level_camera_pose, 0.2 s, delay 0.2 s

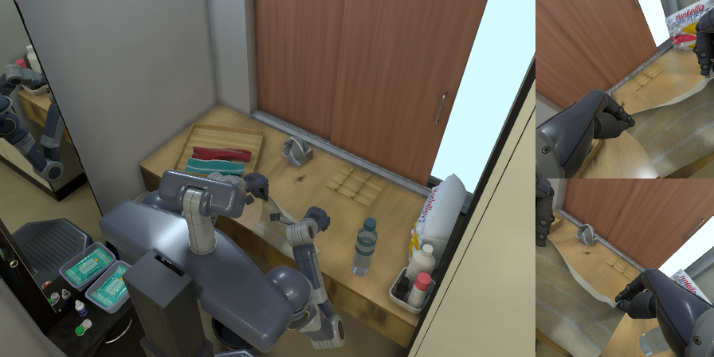R 132 1279 1018, 5 95 30, 49 -28 82, 0, tips 15 43 125, 25 49 125, 5 53 126, -13 47 122, -28 49 110. L -29 1268 1141, 27 95 13, -68 28 -68, 0, tips 14 -49 123, 25 -45 124, 3 -50 127, -11 -46 120, -28 -49 109. Base. Camera 2235, -1 72 70, 100 1 0
R533820505505595530549472582000t500500500i500500500m500500500r500500500l500500500 L493817535527595513432528432000t500500500i500500500m500500500r500500500l500500500 B500500500

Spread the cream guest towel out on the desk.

R536825509503596527549475583000t503527488i494485494m500490495 L496822539525596511432525431000t503481491i495508496m501510495
